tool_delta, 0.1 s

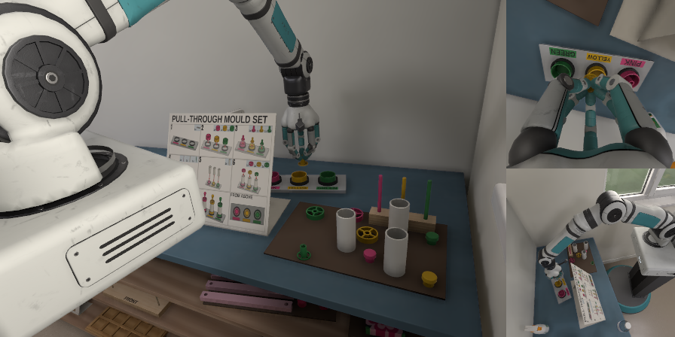R 94 383 871, 0 100 -1, -49 1 87, 9, tips 0 -12 145, 12 -4 146, 8 10 146, -7 10 146, -12 -4 146. Base. Camera 495, -6 42 90, 99 13 0

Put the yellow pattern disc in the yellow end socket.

R501521516499500499491t500506497i492503495m495493495r504492495l508503495
